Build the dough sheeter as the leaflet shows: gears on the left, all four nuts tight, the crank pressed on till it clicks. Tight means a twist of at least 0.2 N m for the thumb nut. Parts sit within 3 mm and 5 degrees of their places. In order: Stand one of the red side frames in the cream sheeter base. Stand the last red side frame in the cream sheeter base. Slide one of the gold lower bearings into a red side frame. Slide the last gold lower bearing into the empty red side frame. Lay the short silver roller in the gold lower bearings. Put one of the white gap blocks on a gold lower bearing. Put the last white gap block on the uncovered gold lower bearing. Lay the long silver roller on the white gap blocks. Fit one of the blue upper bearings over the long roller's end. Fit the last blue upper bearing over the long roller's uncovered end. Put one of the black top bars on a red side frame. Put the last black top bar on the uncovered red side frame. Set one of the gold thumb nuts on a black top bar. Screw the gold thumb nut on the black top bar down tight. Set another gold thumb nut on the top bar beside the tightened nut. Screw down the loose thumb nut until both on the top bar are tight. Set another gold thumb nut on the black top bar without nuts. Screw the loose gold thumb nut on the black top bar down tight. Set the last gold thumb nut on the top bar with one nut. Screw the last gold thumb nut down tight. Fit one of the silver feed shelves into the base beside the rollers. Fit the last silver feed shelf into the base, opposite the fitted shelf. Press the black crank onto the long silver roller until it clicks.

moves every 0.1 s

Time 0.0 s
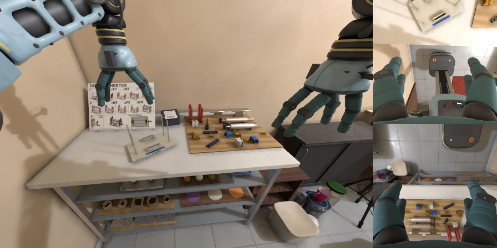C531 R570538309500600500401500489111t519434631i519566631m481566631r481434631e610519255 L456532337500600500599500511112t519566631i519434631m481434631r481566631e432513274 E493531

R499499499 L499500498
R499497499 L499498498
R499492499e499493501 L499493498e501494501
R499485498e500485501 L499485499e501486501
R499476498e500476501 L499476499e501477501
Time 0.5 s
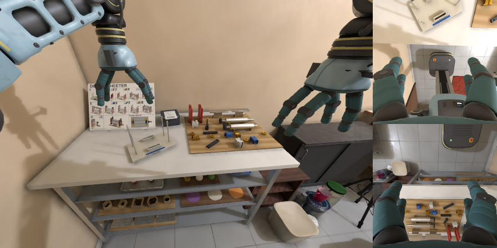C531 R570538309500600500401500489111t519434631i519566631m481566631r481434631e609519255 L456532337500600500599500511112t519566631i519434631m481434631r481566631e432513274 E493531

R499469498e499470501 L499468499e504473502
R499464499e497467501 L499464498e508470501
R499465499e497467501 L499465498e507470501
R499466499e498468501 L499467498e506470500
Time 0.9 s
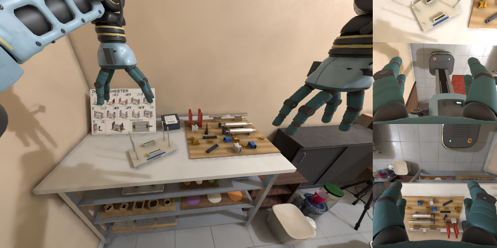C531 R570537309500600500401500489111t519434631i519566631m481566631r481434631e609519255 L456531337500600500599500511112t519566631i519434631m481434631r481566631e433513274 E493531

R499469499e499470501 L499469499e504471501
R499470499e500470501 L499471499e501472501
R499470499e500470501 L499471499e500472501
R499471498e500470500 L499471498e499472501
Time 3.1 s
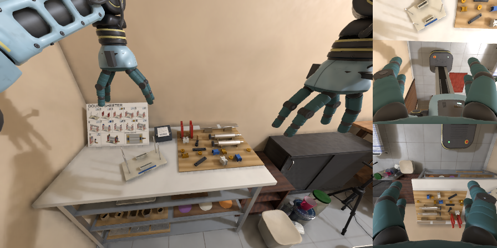C531 R570539309499600500401499489111t519434631i519566631m481566631r481434631e609519255 L456532337499600500599501511112t519566631i519434631m481434631r481566631e431513274 E493531

hold
hold
hold
hold
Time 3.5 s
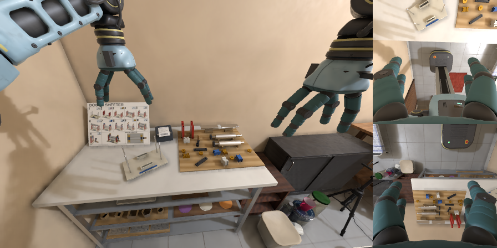C531 R570538309501600500401501489111t519434631i519566631m481566631r481434631e612519255 L456532337501600500599499511112t519566631i519434631m481434631r481566631e433513274 E493531

hold
hold
hold
hold
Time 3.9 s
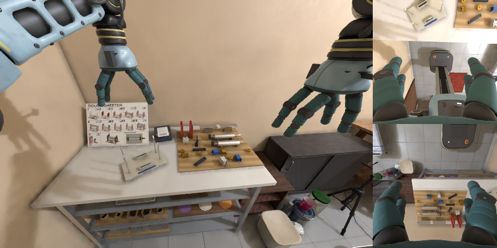C531 R570538309500600500401500489111t519434631i519566631m481566631r481434631e609519255 L456532337500600500599500511112t519566631i519434631m481434631r481566631e431513274 E493531

R498499499
R502498505501501501500
R505497517503502502500e497501510
R508495534505504503500e494502518
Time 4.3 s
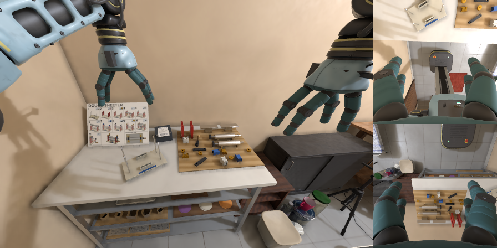C531 R570538310499600500401499489111t519434631i519566631m481566631r481434631e609519256 L456532337500600500599500511112t519566631i519434631m481434631r481566631e432513274 E493531

R513494551508507503500e492504527
R520497566509510504500e489508534
R529503577510513504500e488513540
R540515583509516504500e486520545
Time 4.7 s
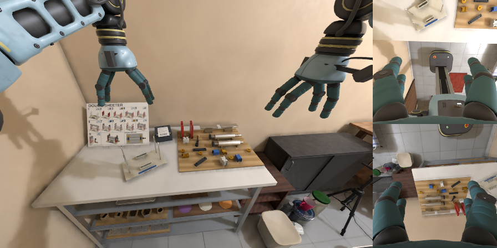C531 R576537330495600508400495498111t519434631i519566631m481566631r481434631e606521266 L456532337500600500599500511112t519566631i519434631m481434631r481566631e432513274 E493531

R551529584508519503500e486526547
R561546579505521502500e486533546
R569563568501523501500e486539544
R573578553497523499500e487543540
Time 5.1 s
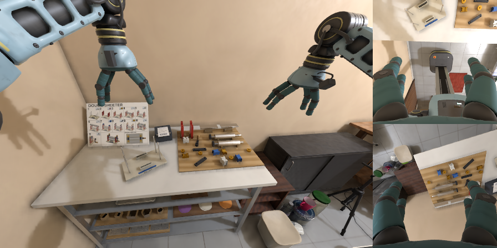C531 R593548355493599514402491518111t519434631i519566631m481566631r481434631e601530280 L456532337500600500599500511112t519566631i519434631m481434631r481566631e432513273 E493531

R573588534493523498500e488544534
R567589516491521497500e491542527
R558582502490518496500e492538520
R545568494491514496500e494531514
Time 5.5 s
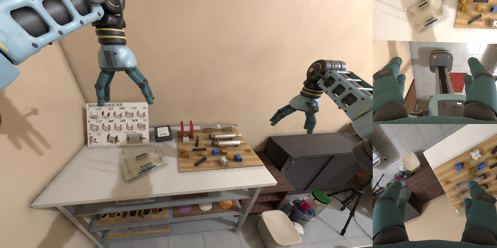C531 R612572364496600507408493538111t519434631i519566631m481566631r481434631e598543289 L456532337500600500599500511112t519566631i519434631m481434631r481566631e431513273 E493531

R530547491493509497500e494522511
R516527493e495512507
hold
hold
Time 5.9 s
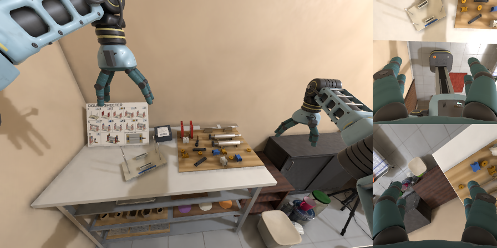C531 R622587362498600500412499547111t519434631i519566631m481566631r481434631e597548291 L456532337500600500599500511112t519566631i519434631m481434631r481566631e431513273 E493531

hold
hold
hold
hold
L493513490
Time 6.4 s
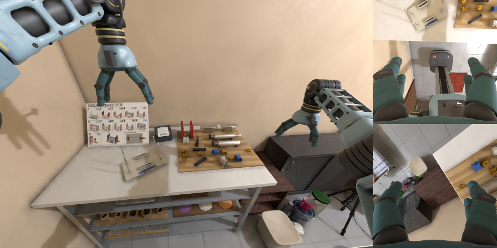C531 R623587362499600500412499548111t519434631i519566631m481566631r481434631e597548291 L456532337500600500599500511112t519566631i519434631m481434631r481566631e431513273 E493531

L486527481
L478542470
L473551463
L471556458
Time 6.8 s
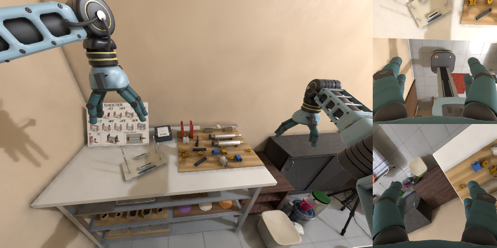C531 R623587362499600500412499548111t519434631i519566631m481566631r481434631e597548291 L450545329499600500599501511112t519566631i519434631m481434631r481566631e414513267 E493531

L472559457e440516469
L472559457e446520469
L472560458e451523469
L471560458e455527469
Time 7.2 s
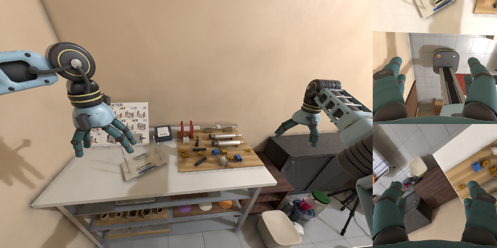C531 R623587362499600500412499548111t519434631i519566631m481566631r481434631e597548291 L441564316499600501599500511112t519566631i519434631m481434631r481566631e396519257 E493531

L470560458
L471560458
L471560459
L473561460
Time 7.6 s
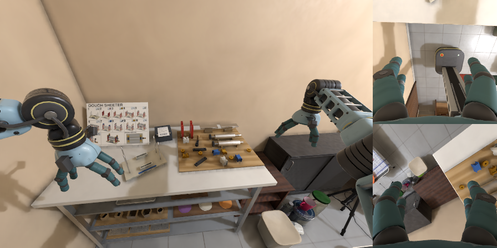C531 R623587362499600500412499548111t519434631i519566631m481566631r481434631e597548292 L433580305500600501599500511112t519566631i519434631m481434631r481566631e383529247 E493531

L475563462e472548471
L479566466e476553474
L482568470e481551475
L486571475e488545481
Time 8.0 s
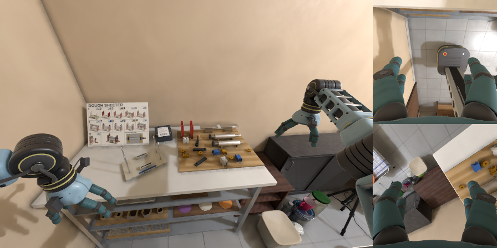C531 R623587362499600500412499548111t519434631i519566631m481566631r481434631e597548292 L426601295500600500599500511112t519566631i519434631m481434631r481566631e374545238 E493531

L489572480e492537485
L493574485e495529492
L496575489e498524501
L498576492
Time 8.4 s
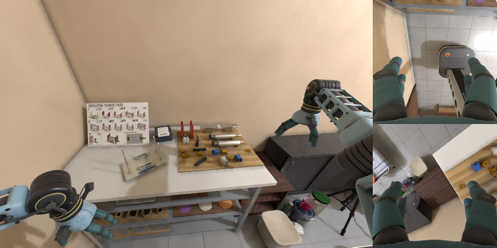C531 R623587362499600500412499548111t519434631i519566631m481566631r481434631e597548292 L423628289500600499599500511112t519566631i519434631m481434631r481566631e372556234 E493531

L499576493
Re499500501 L500576494e504519520
L500576493e505523520
L501576490
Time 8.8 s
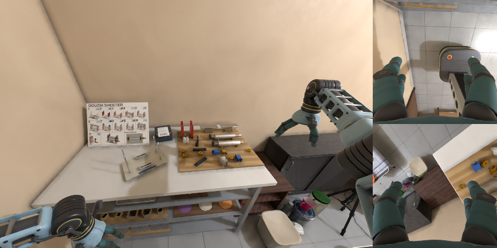C531 R623587362499600500412499548111t519434631i519566631m481566631r481434631e597548292 L423649288500600499599500511112t519566631i519434631m481434631r481566631e373562240 E493531

L501576486
L501575481e509530518
L502573476
L502570469
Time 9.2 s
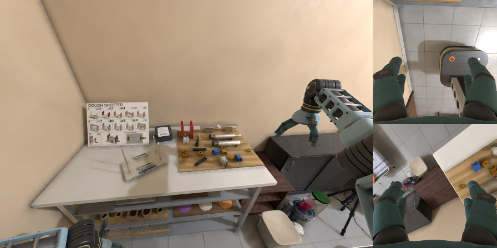C531 R623587362499600500412499548111t519434631i519566631m481566631r481434631e597548292 L423675281500600499599500511112t519566631i519434631m481434631r481566631e376570246 E493531

L502567463
L502565458e510535500
L502562454e511537496
L502561452
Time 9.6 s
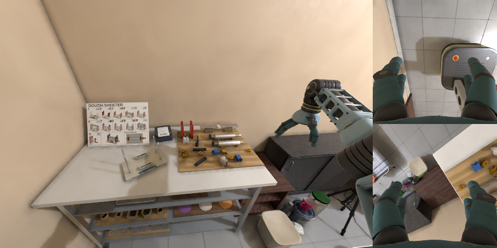C531 R623587362499600500412499548111t519434631i519566631m481566631r481434631e597548292 L424694271500600499599500511112t519566631i519434631m481434631r481566631e379581247 E493531

L503560450
L503560450
L503560451
L503560452
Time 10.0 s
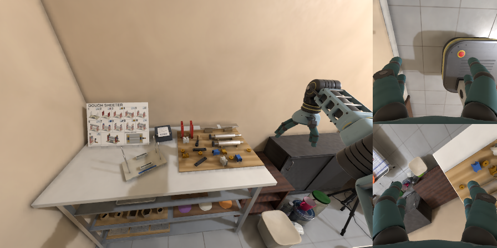C531 R623587362499600500412499548111t519434631i519566631m481566631r481434631e597548292 L424713256500600500599500511112t519566631i519434631m481434631r481566631e384594245 E493531

L504559455e526544479
L504552462e523541462
L503543469e521537446
L502535475501500500500e522532433
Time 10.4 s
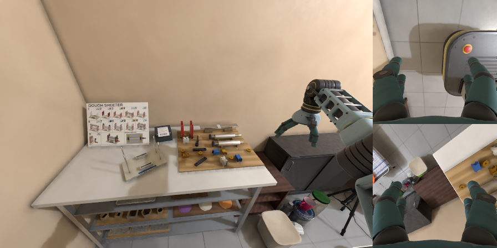C531 R623587362499600500412499548111t519434631i519566631m481566631r481434631e597548292 L427732243501600499599499511112t519566631i519434631m481434631r481566631e392607236 E493531

L500531479e531530424
L496532479e544529421
L492534475e552526434
L491536470e552523458
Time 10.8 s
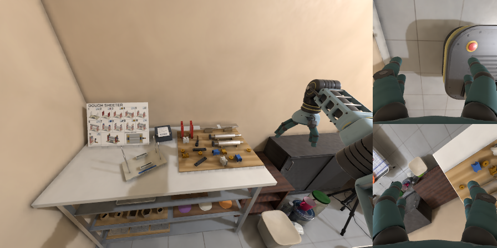C531 R623587362499600500412499548111t519434631i519566631m481566631r481434631e597548292 L427742237501600500599499511112t519566631i519434631m481434631r481566631e403617214 E493531

L493537469e550521481
L498537472500500501500e547521502
L501529481500500501500
L501517490
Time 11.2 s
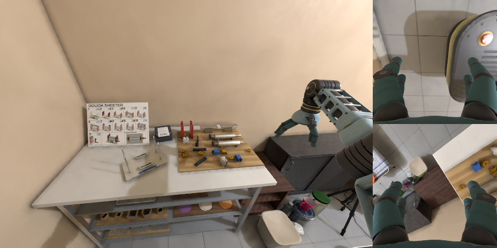C531 R623587362499600500412499548111t519434631i519566631m481566631r481434631e597548292 L426753229500600500599500511112t519566631i519434631m481434631r481566631e418624211 E493531

L501507496
hold
hold
hold
hold
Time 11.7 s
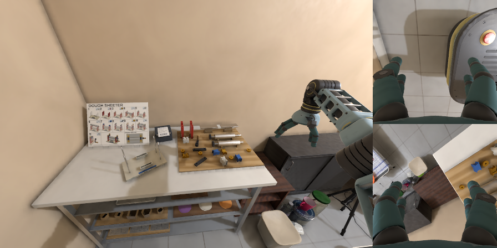C531 R623587362499600500412499548111t519434631i519566631m481566631r481434631e597548292 L426754228500600500599500511112t519566631i519434631m481434631r481566631e420625212 E493531

B502499504
B508498515
B516497529
B523497543
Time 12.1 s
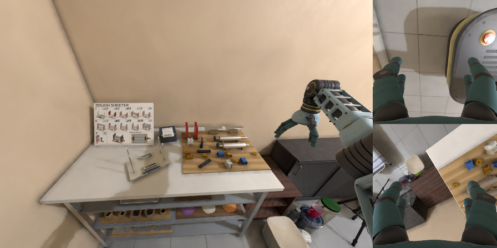C531 R622587363499600500412499548111t519434631i519566631m481566631r481434631e598549291 L425754229500600500599500511112t519566631i519434631m481434631r481566631e420625213 E493531

B529496555
B534495565
B538495572
B540495576
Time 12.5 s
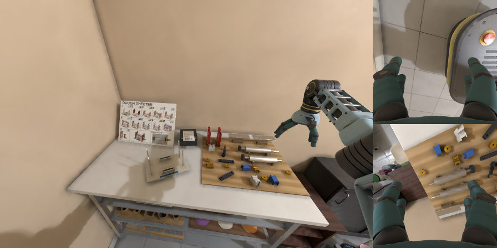C531 R622588362499600500412499548111t519434631i519566631m481566631r481434631e598548288 L425754228500600500599500511112t519566631i519434631m481434631r481566631e420625213 E493531

B541495578
B540495577
B539495573
B535495566
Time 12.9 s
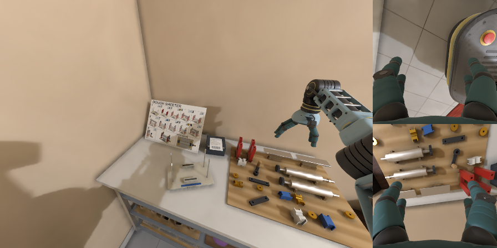C531 R622587362499600500412499548111t519434631i519566631m481566631r481434631e598548288 L426754228500600500599500511112t519566631i519434631m481434631r481566631e420625212 E493531

B530495557
B524496546
B517497533
B510499519
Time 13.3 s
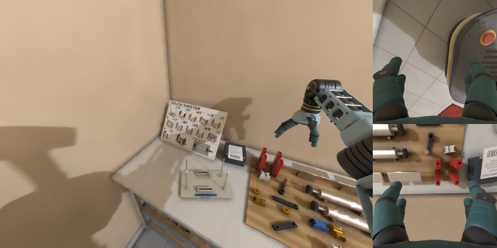C531 R623587362499600500412499548111t519434631i519566631m481566631r481434631e598548290 L426754227500600500599500511112t519566631i519434631m481434631r481566631e420625211 E493531

hold
hold
hold
hold
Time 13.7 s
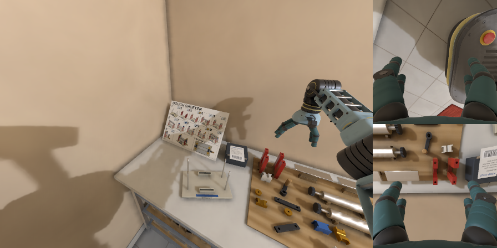C531 R623587362499600500412499548111t519434631i519566631m481566631r481434631e597548292 L426754228500600500599500511112t519566631i519434631m481434631r481566631e420625212 E493531

hold
hold
hold
hold
E499501
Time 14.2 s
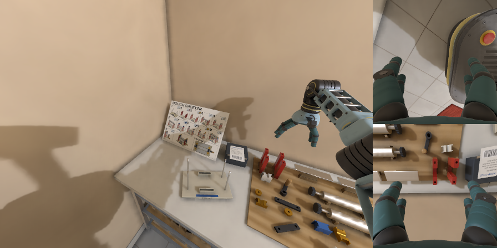C531 R623587362499600500412499548111t519434631i519566631m481566631r481434631e597548292 L426754228500600500599500511112t519566631i519434631m481434631r481566631e420625212 E493531

E484509
E455524
E421543
E394558
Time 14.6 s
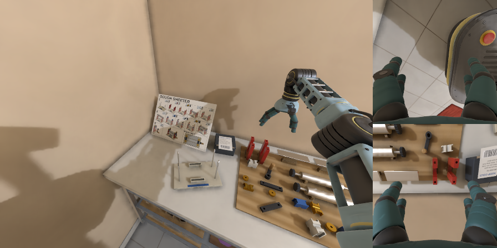C536 R602586379499600500406499535111t519434631i519566631m481566631r481434631e587547306 L426752218500600500597500525112t519566631i519434631m481434631r481566631e423623202 E485535

E384564
E393559
E421543
hold
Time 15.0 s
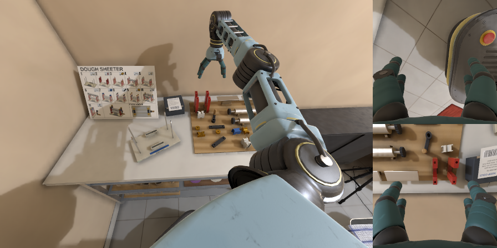C549 R533581409499600499400499495111t519434631i519566631m481566631r481434631e548542336 L436747192500600500579500561112t519566631i519434631m481434631r481566631e439618176 E462548

hold
hold
hold
hold
hold
